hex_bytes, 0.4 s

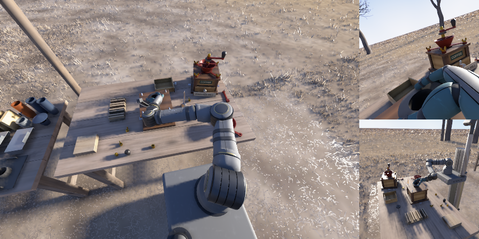R -158 570 573, -54 44 72, 78 -7 62, 58, tips 16 5 106, 18 73 107, 1 78 105. Base. Head -11 54. Camera 1526, 0 81 58, 100 0 0

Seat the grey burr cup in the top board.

7FA7DE8188017F47FE79C800800800800800800800800800800800800800800
